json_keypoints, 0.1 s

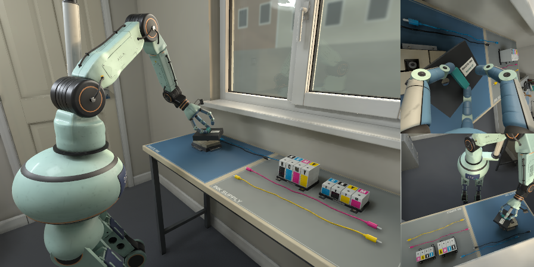R 493 260 131, 64 -38 -67, -21 -92 32, 50, tips 0 -35 147, 22 13 144, -32 19 147. Base. Camera 154 -797 458, 25 92 -31, 96 -28 -3
{"arm": {"points": [416.0, 305.6, 210.5, 500.3, 292.2, 119.3, 485.6, 227.9, 141.7], "thumb": [0.0, -35.4, 146.7], "index": [22.2, 12.6, 144.1], "middle": [-32.5, 18.8, 146.7]}, "base": [0.0, 0.0, 0.000]}

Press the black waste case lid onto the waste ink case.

{"arm": {"points": [426.2, 332.3, 209.5, 504.6, 299.1, 120.7, 485.4, 251.4, 138.3], "thumb": [0.0, -28.1, 145.2], "index": [22.2, 12.5, 144.2], "middle": [-25.4, 9.7, 144.4]}, "base": [-0.1, -0.2, 0.000]}
